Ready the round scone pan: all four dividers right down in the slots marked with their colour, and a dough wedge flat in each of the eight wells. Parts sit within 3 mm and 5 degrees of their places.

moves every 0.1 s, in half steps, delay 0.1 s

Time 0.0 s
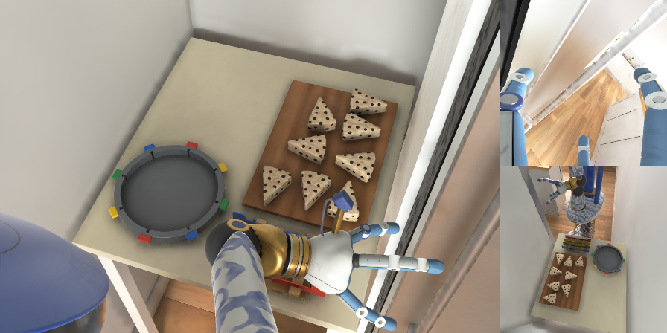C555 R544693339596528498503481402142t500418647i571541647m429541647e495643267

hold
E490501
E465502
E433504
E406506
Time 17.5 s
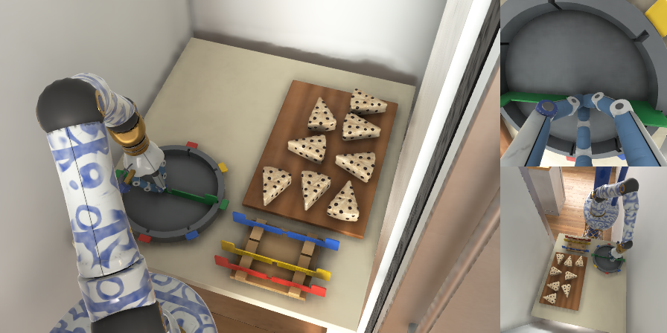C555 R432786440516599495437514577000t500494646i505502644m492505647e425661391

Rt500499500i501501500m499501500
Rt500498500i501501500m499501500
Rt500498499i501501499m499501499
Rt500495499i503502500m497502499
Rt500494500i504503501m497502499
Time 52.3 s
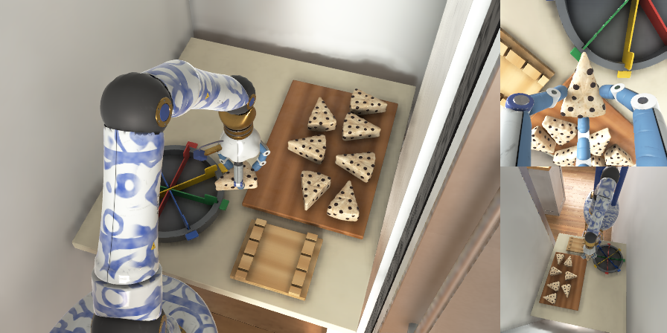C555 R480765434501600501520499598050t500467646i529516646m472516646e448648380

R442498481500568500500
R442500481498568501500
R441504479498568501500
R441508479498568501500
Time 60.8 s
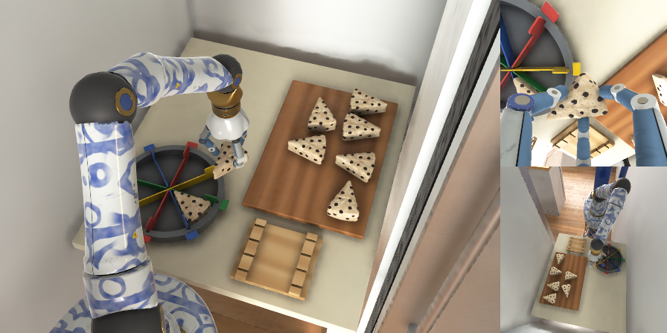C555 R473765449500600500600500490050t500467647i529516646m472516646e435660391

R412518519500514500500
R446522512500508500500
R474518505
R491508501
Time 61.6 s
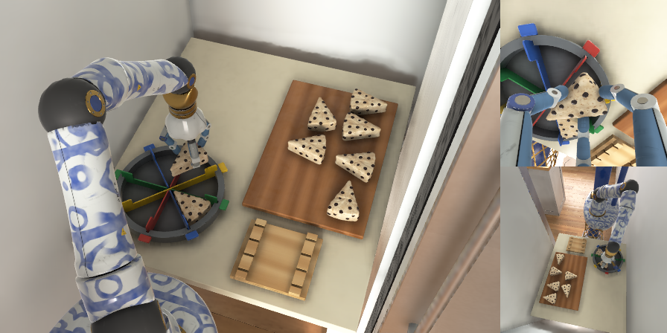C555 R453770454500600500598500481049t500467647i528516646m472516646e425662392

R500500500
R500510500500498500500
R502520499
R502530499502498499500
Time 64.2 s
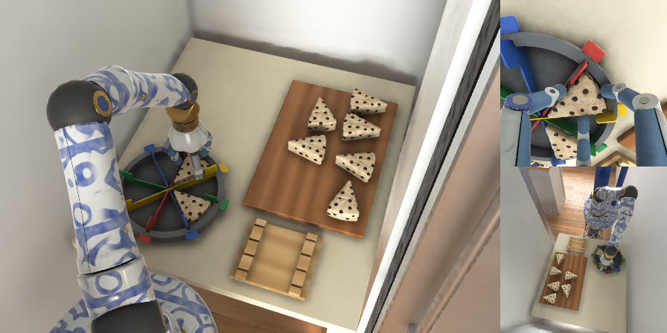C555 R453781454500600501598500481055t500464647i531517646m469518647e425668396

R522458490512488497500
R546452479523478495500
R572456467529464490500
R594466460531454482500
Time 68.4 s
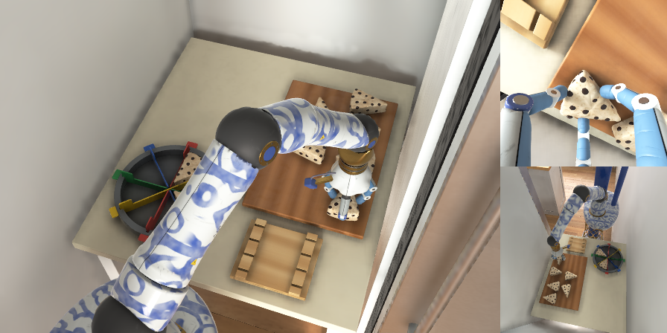C555 R541780423501600500526500597051t500467646i529517646m471517646e489669382

R476446499500502500500
R445448500500506500500
R406462499500512500500
R383474500500514500500
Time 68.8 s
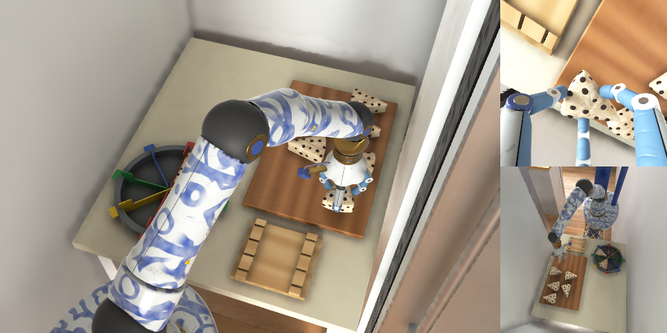C555 R535771423501600500528500596051t500467646i529517646m471516646e484662380

R373480499499514503500
R371486501499514503500
R371490501498514501500
R371494501498514501500
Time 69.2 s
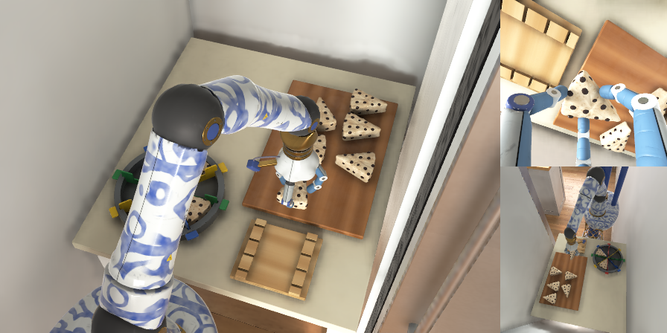C555 R505766423501600501539499592050t500467646i529517646m472516646e464648376

R373494499498516501500
R373496499498516501500
R373498499499514503500
R373500499499514503500
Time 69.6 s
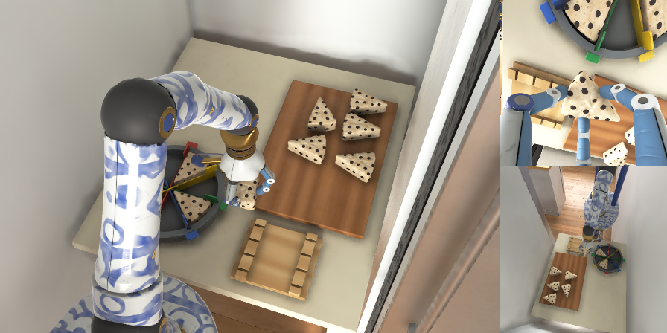C555 R477765423501600500550499587050t500467646i529517646m472516646e450643372

R373500499500514500500
R373502499500514500500
R374506501501514502500
R379510501499514503500
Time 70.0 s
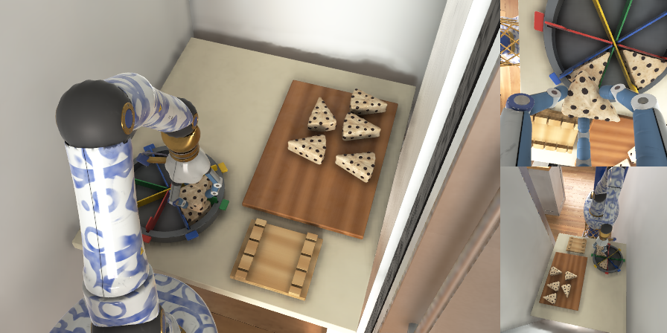C555 R450766422501600501558499581050t500467646i529516646m472516646e437641370

R385514499498514501500e440508503
R407518501500510500500
R442518500501506502500
R473514499
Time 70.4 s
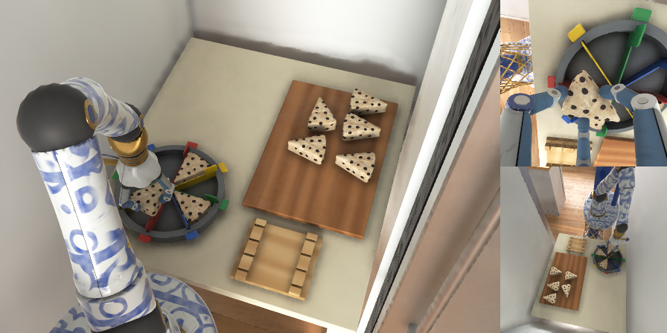C555 R429769422501600500565499576049t500467646i528516646m472516646e428643370

R490506499m505496499
R498502501500500500500
hold
hold
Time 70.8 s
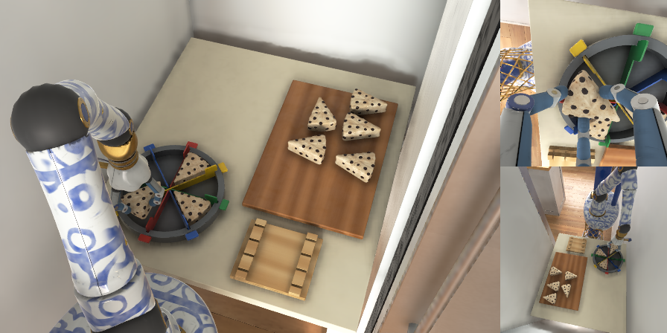C555 R425771422500600500566500575049t500467646i528516646m472516646e426644372

R500498500
R500500500
R500514500501500502500
R500528500
R501538502501498502500
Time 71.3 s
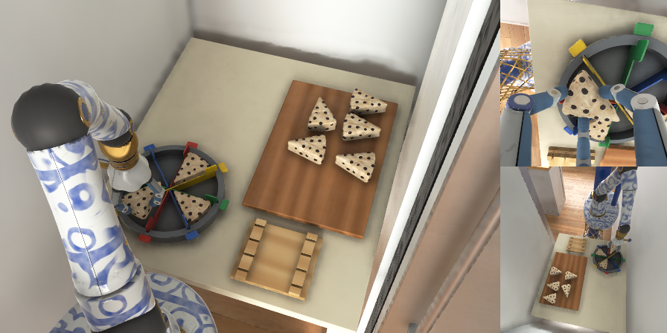C555 R425773422499600501566500575049t500467646i528516646m472516646e426646374

R500540500
R502534499500500500500
R502522499
R500510500
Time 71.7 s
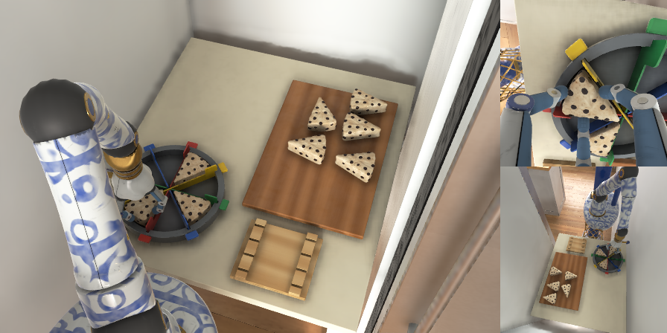C555 R425781422499600501565500576049t500467646i528516646m472516646e426649378

hold
hold
Rm505495498
Rt500504499i496497499m503496499
Rt500501500i499499500m501499500
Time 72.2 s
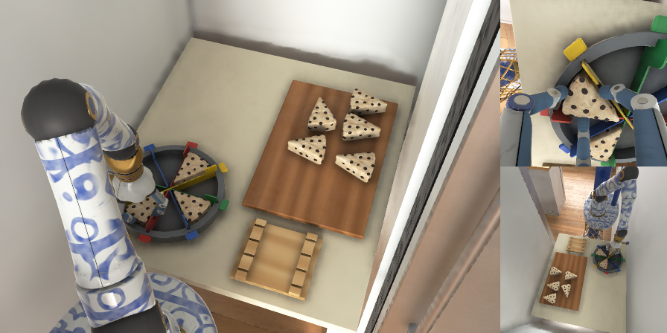C555 R425782422499600501566500575049t500467646i528516646m472515646e426650379

R500498500t500499500i501500500m500501500
Rt500499500i501501500m499501500
Rt500498500i502501500m498501500
Rt500498500m497502500
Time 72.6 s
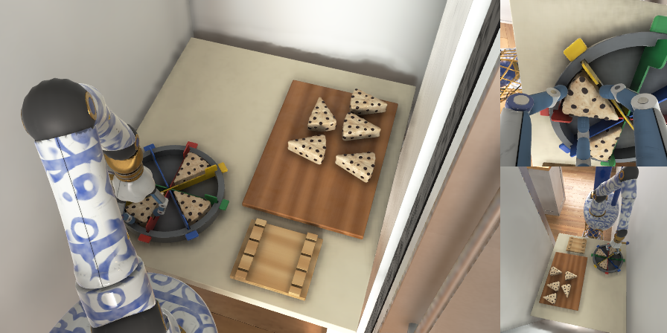C555 R425782422499600501566500575051t500466646i529516646m471516647e426650379

Rt500498500i502501500
hold
Rt500499500
R500498500
R500492500
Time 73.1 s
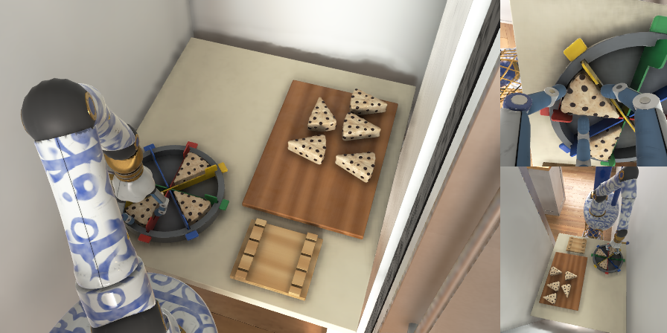C555 R425782422499600501566500575056t500464647i531518646m468518647e426650379

R500480500
R508466502
R538452514
R572448529
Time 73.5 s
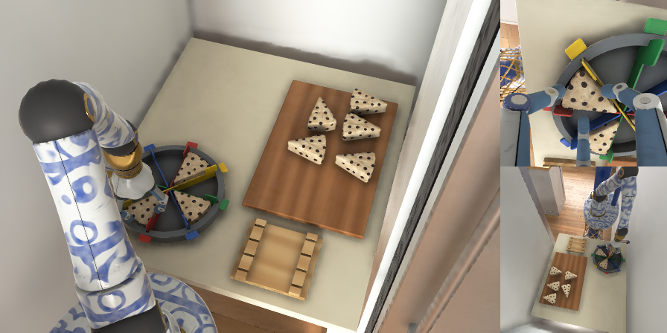C555 R425778422499600501566500576057t500463647i531518646m468518647e427647376

R597456542
R610468548
R618476549
R621482550500498500500
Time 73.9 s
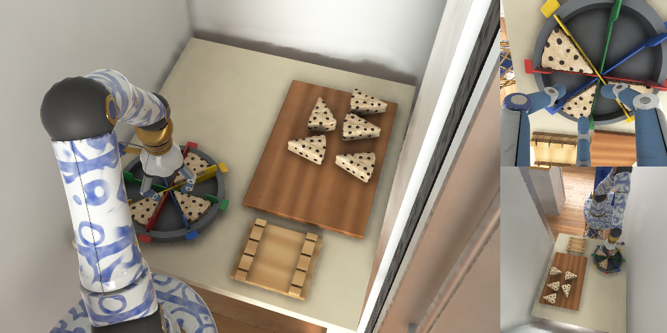C555 R445768431499600501566500575057t500463647i531518646m468518647e436645376

R621488550
R621492550
R621494550
R620498548
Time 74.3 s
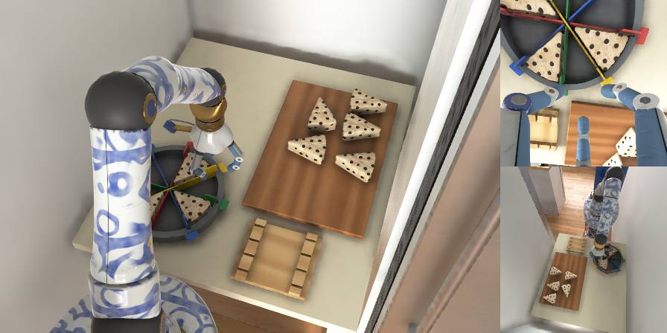C555 R471765442499600500565501576057t500463647i531518646m468518647e448651383

R621502550501500497500
R622504552
R619508551
R618514549502498499500
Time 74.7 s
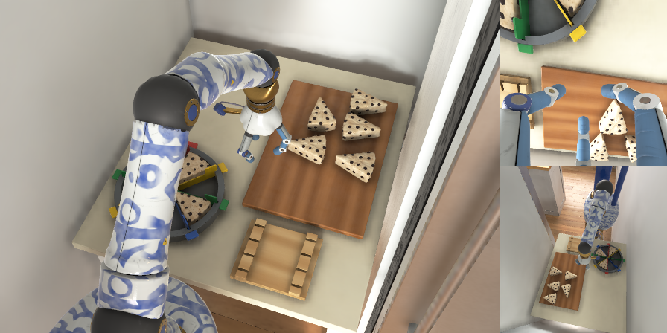C555 R497765453499600499565501576057t500463647i531518646m468518647e462663392

R613522548
R601530544
R567534530
R534530516
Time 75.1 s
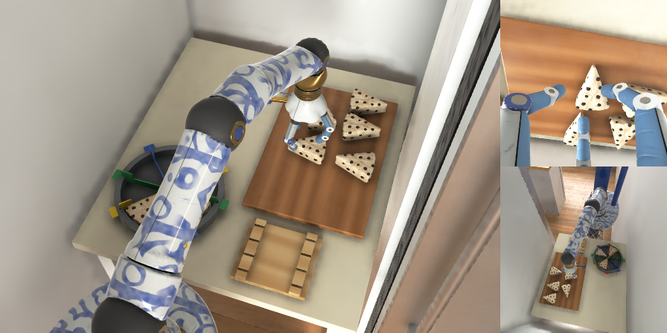C555 R522770463499600499564501577057t500463647i531518646m468518647e478685399

R511518510
hold
hold
hold
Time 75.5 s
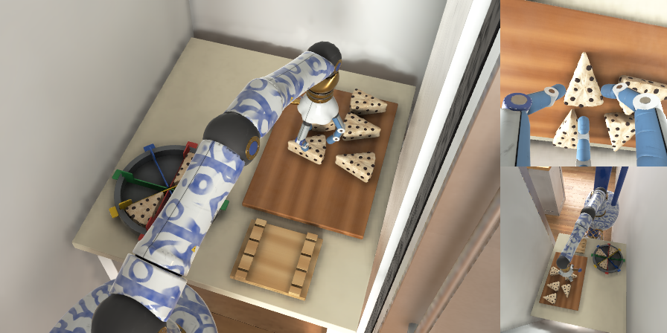C555 R526774465500600500564500577057t500463647i531518646m468518647e482693400

hold
hold
R502510499t500497500i503502500m497502500
R504520499499500498500
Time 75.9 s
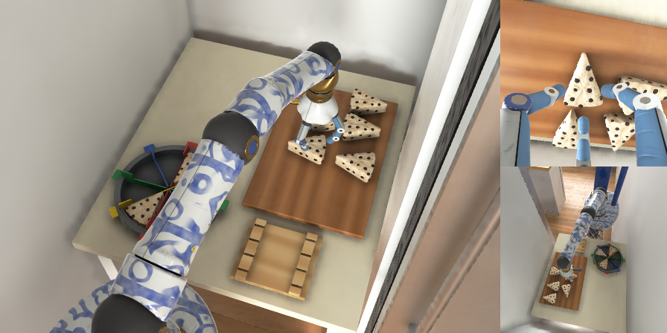C555 R526775465500600500564500577058t500463647i532518646m468518647e482693400

R504526499t500497500
R503526501
R502522499
R500516500
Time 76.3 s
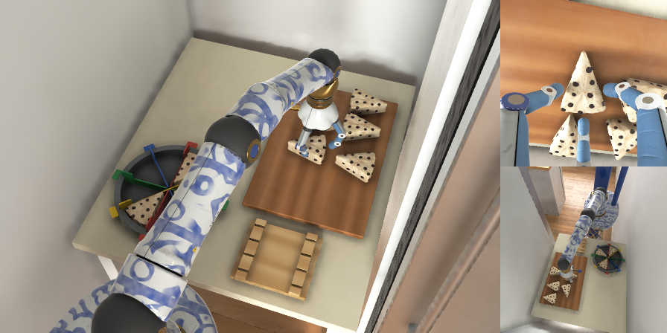C555 R527780465500600500564500577063t500460647i534520646m466520647e482696400

R500508500
hold
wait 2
Rt500505500i496498500m505497500
Rt500511500i491495500m510494500
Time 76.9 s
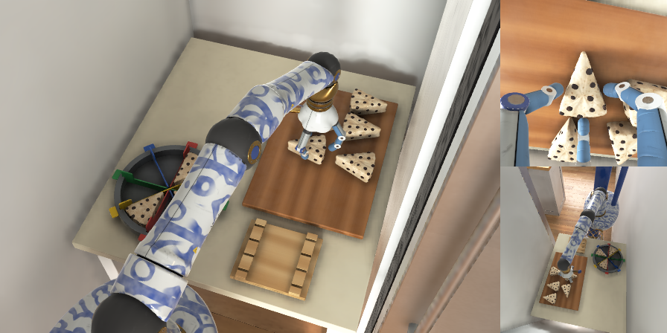C555 R527781465500600500564500577063t500460647i534520646m466520647e482698401

Rt500503500i497498500m504498499
Rt500504499i494497499m506497498
Ri494496498m505497498
Rt500507498i492495498m508496498
R500490500
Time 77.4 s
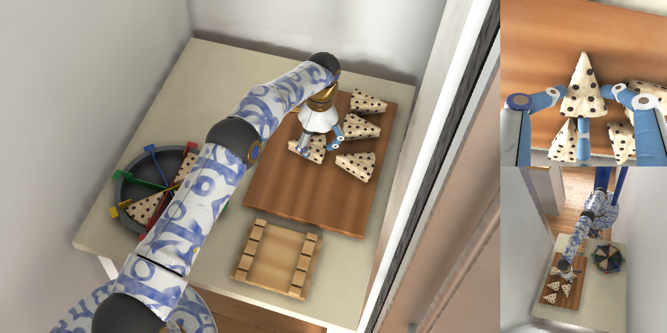C555 R527781465500600500564500577052t500466646i529517646m471516646e482698401

R500476500
R492458495500504500500m506496499
R481446489500510500500
R456446476500520500500
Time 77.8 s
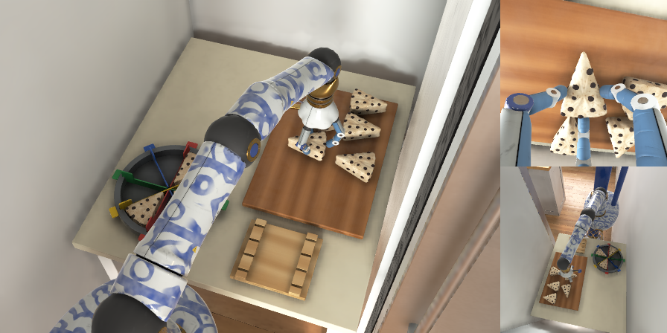C555 R526775465500600500566500575051t500466646i529517646m471516646e480690400

R425458458500532500500
R399470444500542500500e414388478
R388480439498548501500e410404473
R387486440498550501500
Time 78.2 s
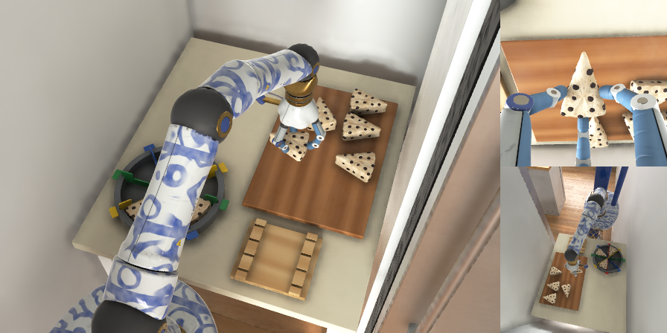C555 R509767455501600501583499556050t500467646i528516646m471516647e464667394

R388488439498550501500
R386492439498550501500
R386496439498550501500
R386498439498550501500
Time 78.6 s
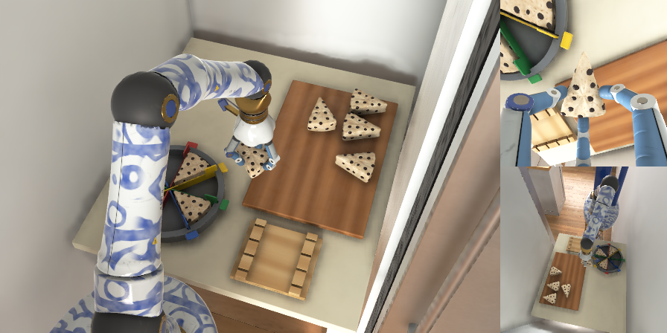C555 R484766442500600501598499522050t500467646i528516646m471516647e447653385

R387498440497550499500
R387502440497550499500
R387506440498550501500
R395510442498548501500
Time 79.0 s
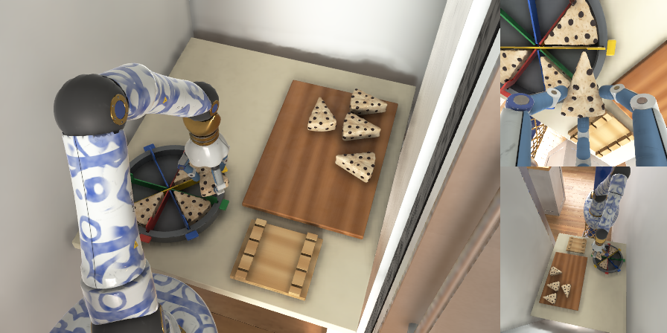C555 R460766428501600501599499485049t500467646i528516646m471516647e433645375

R407516449498542501500
R427518462498532501500
R454520477498520501500
R478514488498510501500
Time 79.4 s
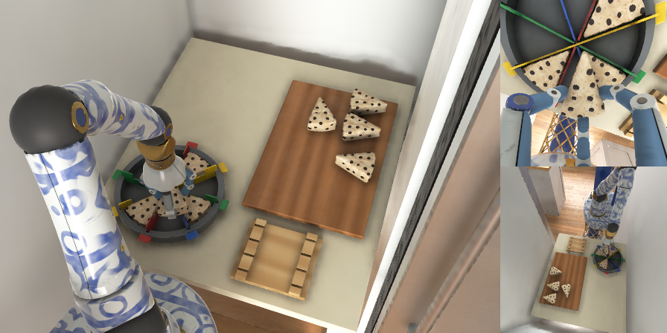C555 R443769419501600500591500459049t500467646i528516646m472516647e426643370

R492506495
hold
hold
hold
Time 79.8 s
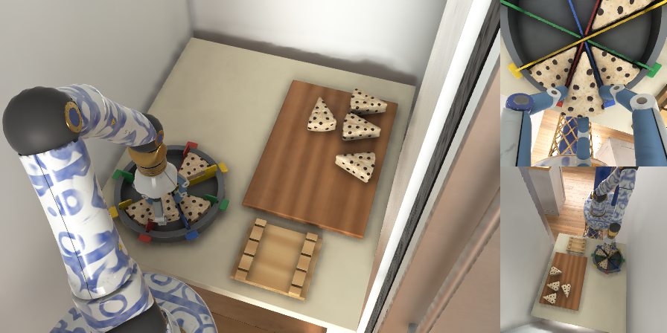C555 R440771417500600500589500455049t500467646i528516646m472516647e424644370

R503512501503496501500
R504526499504494499500
R504534499
R502536499
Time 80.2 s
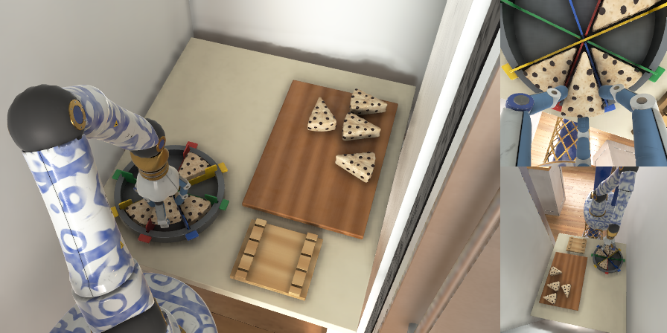C555 R440775418500600501591500458049t500467646i528516646m472516647e425645372

R500530500
R500520500
R500510500
hold
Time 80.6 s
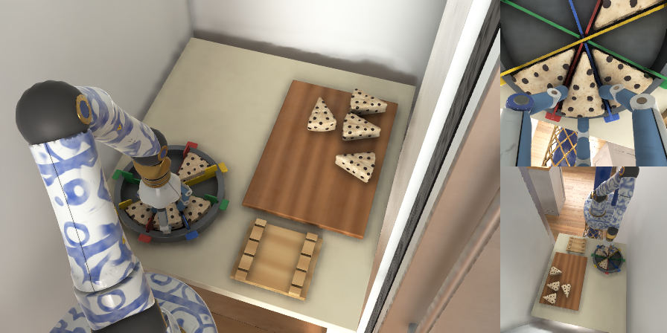C555 R440781418500600501591500458049t500467646i528516646m472516647e425648377

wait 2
Rt500502500i497499499m503498499
R500494500t500499500i500500501m501500500
R500492500i501501500m499501500
R502490499t500498500i501501500m498501500
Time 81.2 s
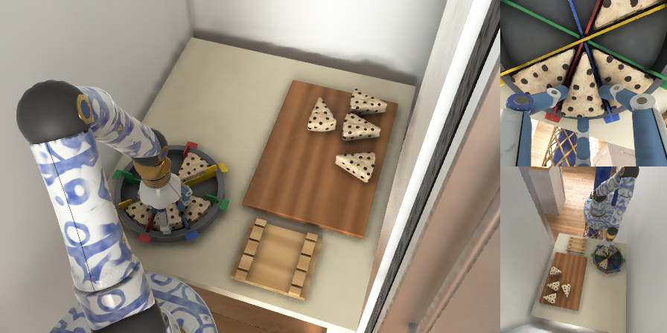C555 R440781418500600501591500458050t500467646i528516646m471516647e425648377

R502478499t500498500i502501500m497502500
R506464498503496501500
R531454499516488499500i502501500
R563450502528476496500t500499500
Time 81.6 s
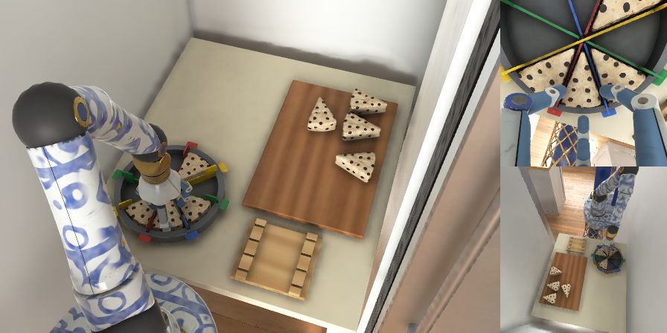C555 R441776417500600502591501459054t500465646i530517647m469517647e426645373

R592458502533466488500i501501500
R608468504535462480500
R619478503527458472500
R629482504515456469500
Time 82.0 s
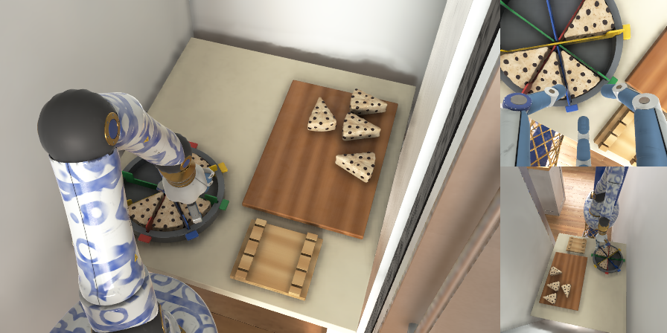C555 R459767419504596526598501481056t500464646i531518647m469518647e441637362

R633488506504456469500
R634494508495456470500
R635498509485456477500
R635502509478456481500
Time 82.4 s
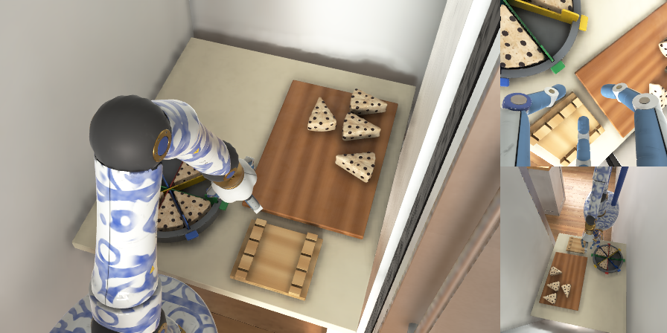C555 R491764421516593534596477518056t500464646i531518647m469518647e460639361

R635508509470454491500e556540549
R634514511462454501500
R620520512462458511500
R602528510468464516500
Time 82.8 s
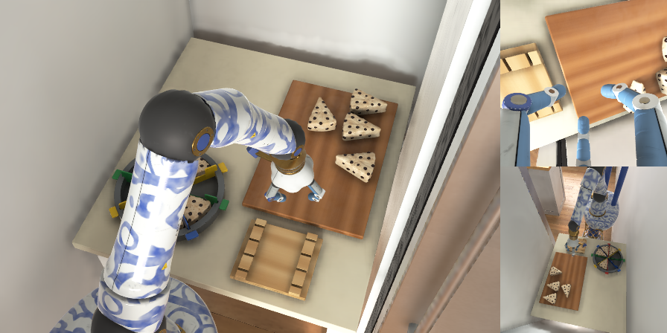C555 R517765423512598518584480551056t500464646i531518647m469518647e470646370

R571530506478476514500
R538528504487488509500
R513518501495494503500
hold
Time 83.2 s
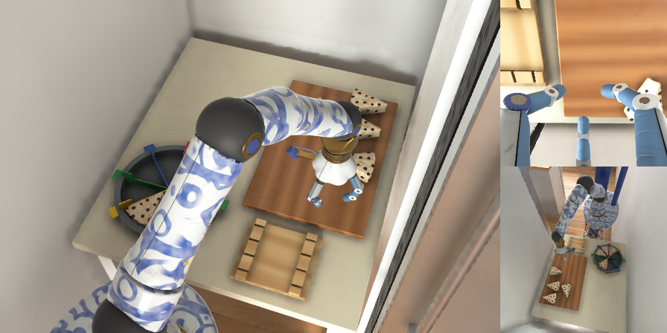C555 R532772424500600501574500568056t500464646i531518647m469518647e484661379

hold
R499498503
hold
hold
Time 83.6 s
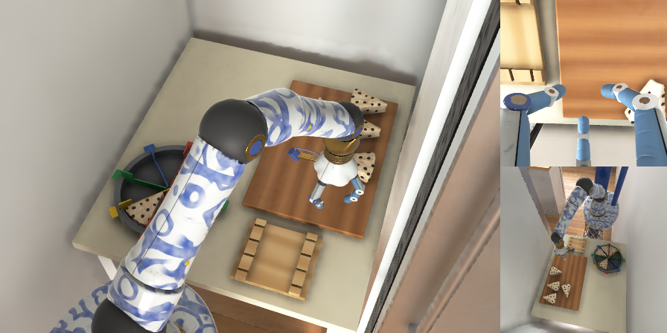C555 R533773424500600501573500569056t500464646i531518647m469518647e484662379

B503500500
B511500499
B520500498
B527500498
